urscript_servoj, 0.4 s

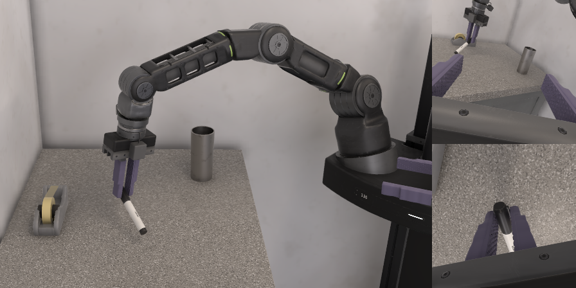R joints 13 45 -12 54 -14 66 82, 638 -459 95, 11 -9 -99, -98 16 -13, 19. L joints -75 -56 -89 142 16 40 75, 363 69 228, 21 -98 -7, -98 -21 4, 110. Torso joints 554. Camera 1463 514 802, -69 -59 -42, -66 75 4
servoj([0.2309, 0.7829, -0.2022, 0.9503, -0.2438, 1.1577, 1.4319]) # right
rq_move(210) # right
servoj([-1.3098, -0.9758, -1.5587, 2.4857, 0.2877, 0.7015, 1.3046]) # left
rq_move(0) # left
set_torso([0.554])

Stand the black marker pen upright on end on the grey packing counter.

servoj([-0.0144, 0.8312, -0.3995, 1.0007, -0.5877, 1.0321, 1.5413]) # right
rq_move(225) # right
servoj([-1.3085, -0.9755, -1.5579, 2.4860, 0.2877, 0.7021, 1.3046]) # left
